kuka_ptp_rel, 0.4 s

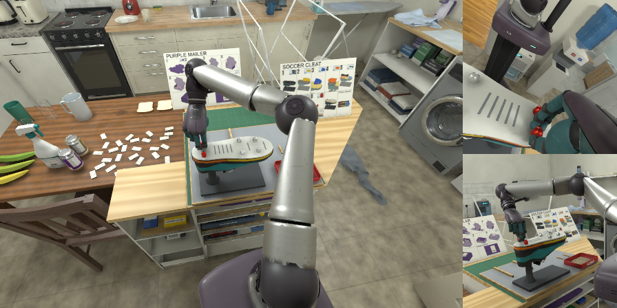R joints 27 65 74 61 -30 111 -122, 536 62 234, 0 0 -100, -93 37 0, 9, tips 15 34 125, 24 55 126, 7 60 125, -10 43 56, -22 42 51. Torso joints 767. Base. Camera 17 129 770, 62 -20 -76, -31 -95 0

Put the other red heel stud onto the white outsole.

PTP_REL {A1 0.20, A2 0.15, A3 -0.13, A4 0.31, A5 0.08, A6 -0.48, A7 0.32}
GRIP(0.0)
